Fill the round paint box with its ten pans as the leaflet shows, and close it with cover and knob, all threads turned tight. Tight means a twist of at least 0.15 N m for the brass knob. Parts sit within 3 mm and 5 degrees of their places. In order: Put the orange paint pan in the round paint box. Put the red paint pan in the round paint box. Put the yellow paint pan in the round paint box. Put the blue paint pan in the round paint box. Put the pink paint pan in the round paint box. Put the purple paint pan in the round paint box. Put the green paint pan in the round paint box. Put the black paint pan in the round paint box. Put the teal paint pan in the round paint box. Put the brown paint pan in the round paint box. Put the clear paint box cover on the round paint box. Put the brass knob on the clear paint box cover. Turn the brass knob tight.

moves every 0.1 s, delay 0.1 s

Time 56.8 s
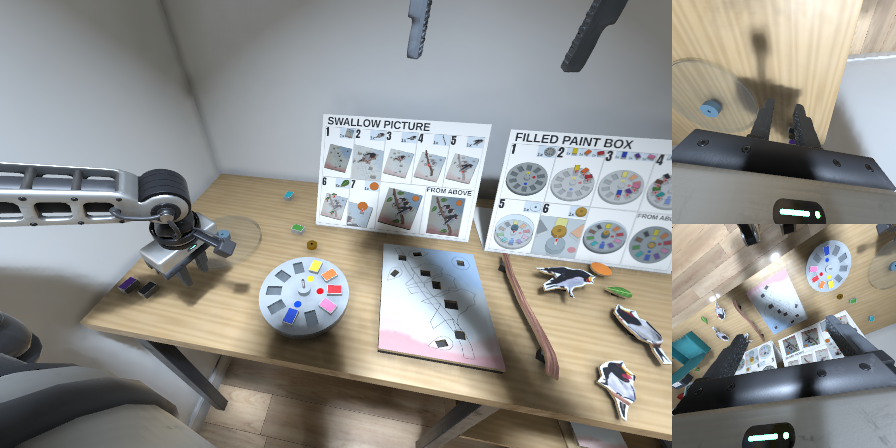C542 R531512316500600500409500542110e561471252 L422609333479597511454500411028e383524285 E525542

L439499509503496506500
L439499509503496506500
L439500509502496505500
L442503509502496505500
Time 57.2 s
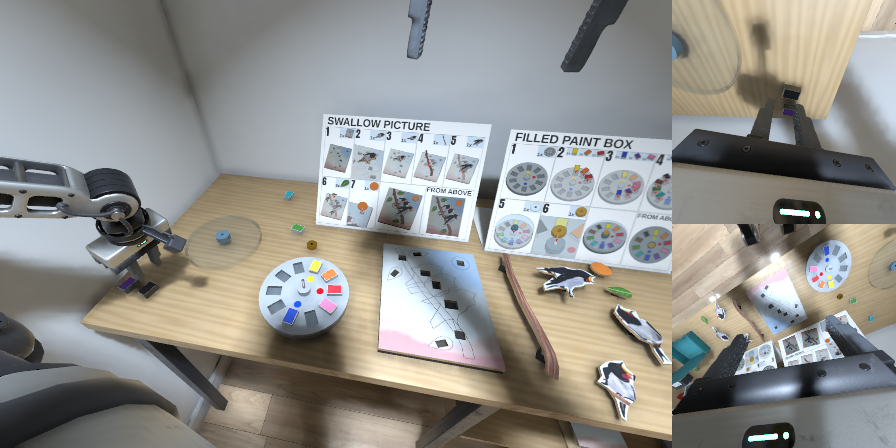C542 R531512316500600500409500542110e561471252 L395609336470595513460500408028e382513279 E525542

L453512507502497504500
L468521504502498503500
L485520502501499502500
L495513501
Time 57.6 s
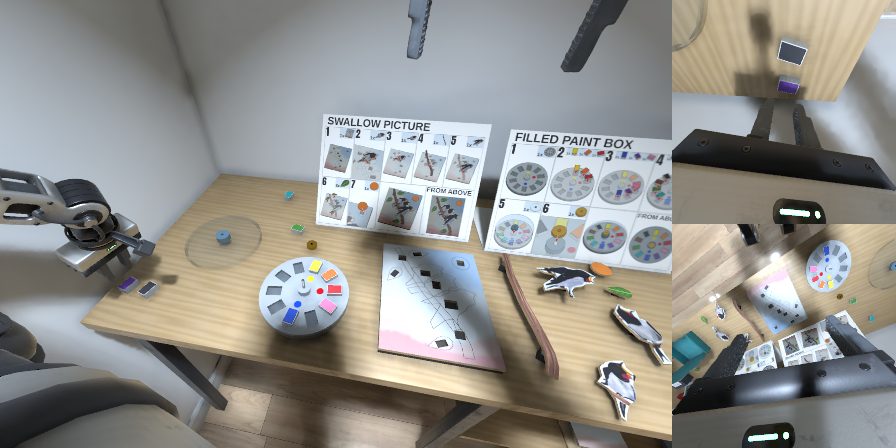C542 R531512316500600500409500542110e561471251 L381615338466593514463500407028e383515280 E525542

L500507500
hold
hold
hold
L501500500500500500516
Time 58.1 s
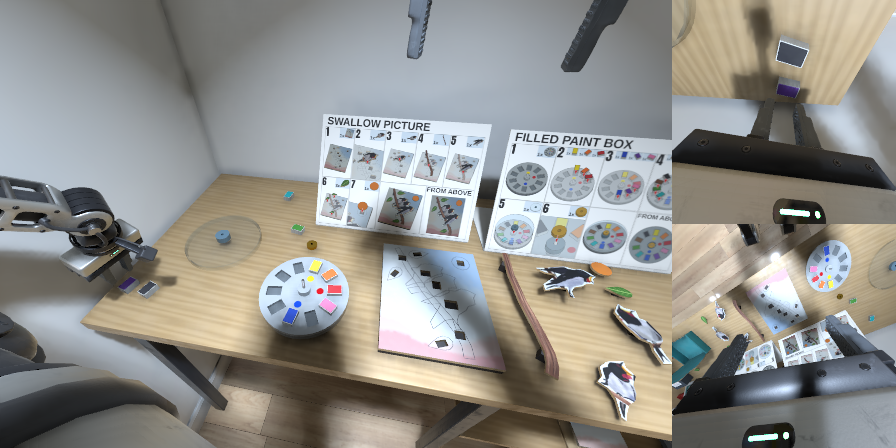C542 R531512316500600500409500542110e561471252 L380617338465593514463500407028e383516281 E525542

hold
hold
hold
L501504499
L502509498
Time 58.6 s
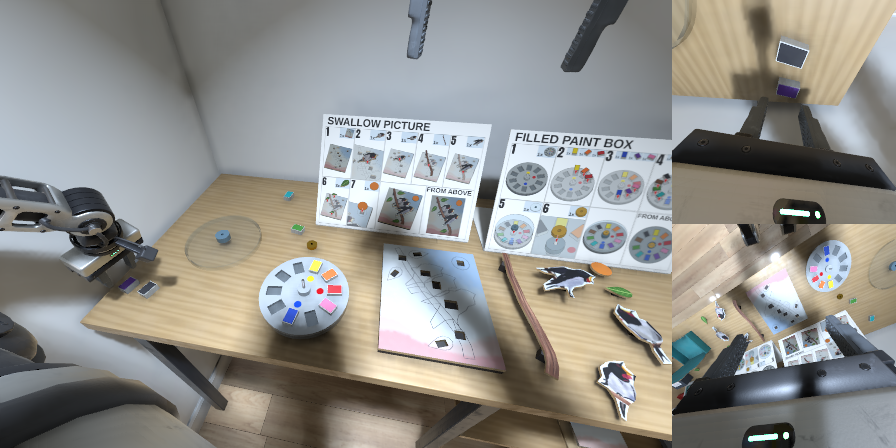C542 R531512316500600500409500542110e561471252 L381617338465593514463500407044e382516281 E525542

L502513498
L501514499
L500513499
L500510500
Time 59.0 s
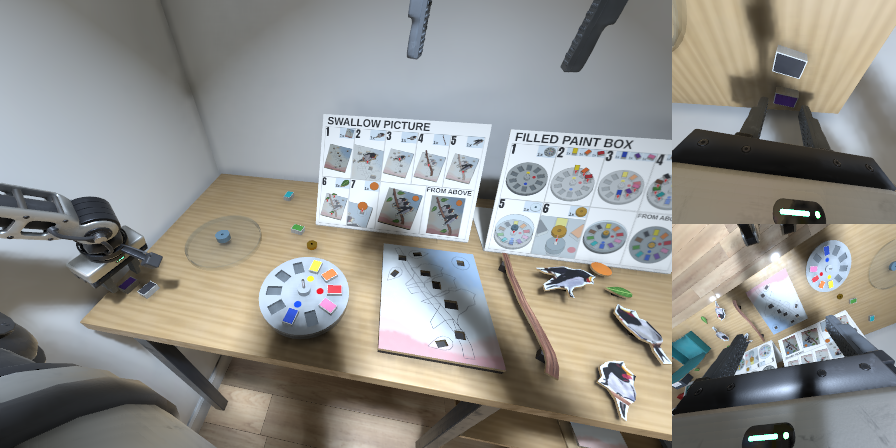C542 R531512316500600500409500542110e561471252 L381622337465593514463500407044e383520283 E525542

L500506500
hold
hold
hold
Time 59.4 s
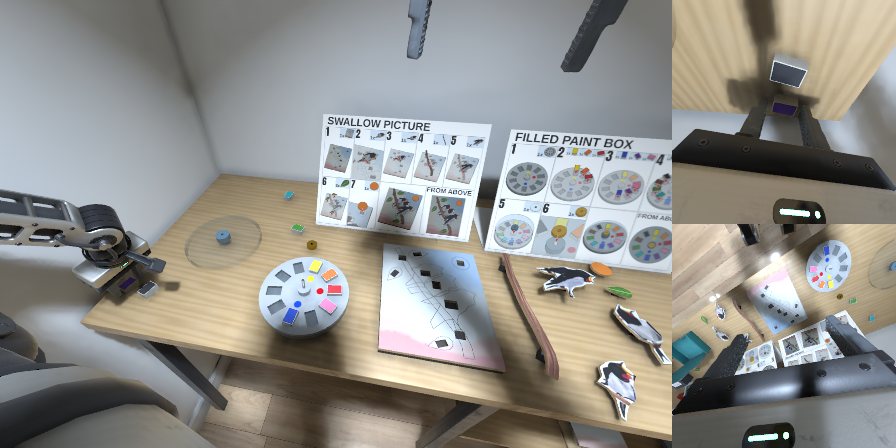C542 R531512316500600500409500542110e561471252 L381625337465593514463500407044e383521284 E525542

L500500500500499500460
L500500500500499500460
L500500500500500500469
hold
L500496500
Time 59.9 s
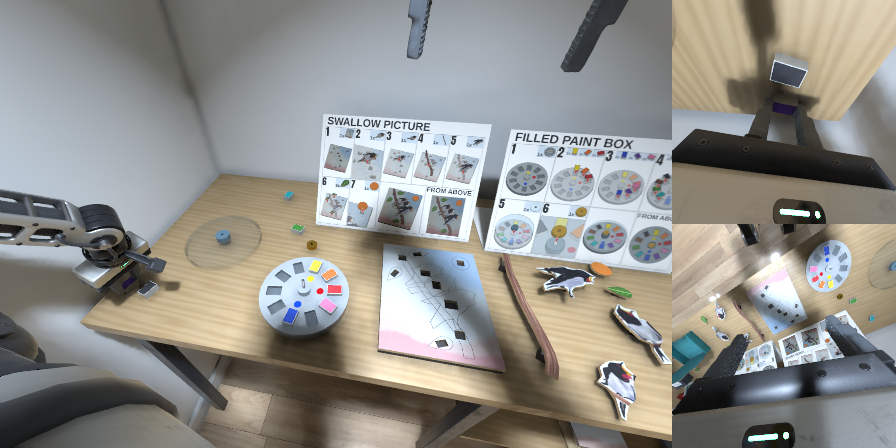C542 R531512316500600500409500542110e561471252 L381625337465593514463500407031e383521284 E525542

L500490500
L502477500
L506461499500499500500
L520459496500496499500
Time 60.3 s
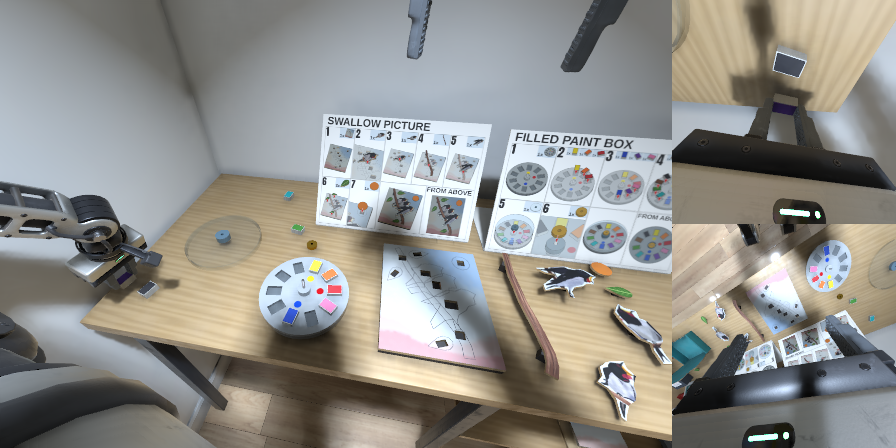C542 R531512316500600500409500542110e561471251 L383615337465593514464500407031e383515281 E525542

L541470491500492499500
L557485488500490499500
L563495487500489499500
L565500486500488498500
